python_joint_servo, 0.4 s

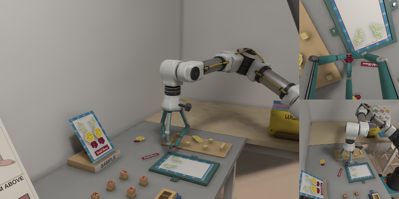R joints 142 26 -100 107 116 -86 36, 628 -15 42, 1 0 -100, 75 67 0, 19, tips 0 -16 199, 14 7 199, -15 8 199. Torso joints 91. Base. Camera 164 818 464, 55 -80 -24, -83 -56 -1
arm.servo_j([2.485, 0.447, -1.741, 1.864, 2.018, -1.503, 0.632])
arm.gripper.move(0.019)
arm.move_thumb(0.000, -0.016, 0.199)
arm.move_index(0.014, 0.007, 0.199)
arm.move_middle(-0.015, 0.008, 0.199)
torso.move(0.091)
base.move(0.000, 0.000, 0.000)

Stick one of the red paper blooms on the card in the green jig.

arm.servo_j([2.545, 0.344, -1.680, 2.061, 2.090, -1.409, 0.943])
arm.gripper.move(0.004)
arm.move_thumb(0.000, -0.014, 0.198)
arm.move_index(0.009, 0.006, 0.197)
arm.move_middle(-0.010, 0.006, 0.198)
torso.move(0.093)
